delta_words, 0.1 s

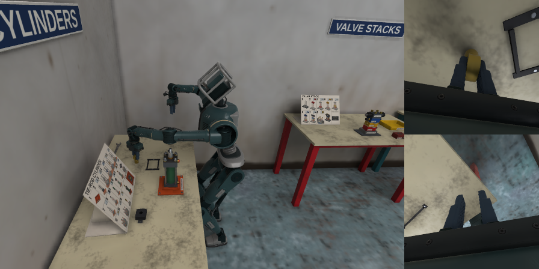R -205 752 1727, -1 100 1, 39 0 92, 25. L -411 922 1302, 0 100 0, 87 0 -49, 18. Base. Camera 967, 2 48 88, 100 -5 0

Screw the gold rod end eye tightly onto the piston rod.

R left 1 up 1 near 38 tipnear 2 cw 1 tipright 5 open 13 L right 5 up 26 near 4 ccw 2 close 6 B500500500
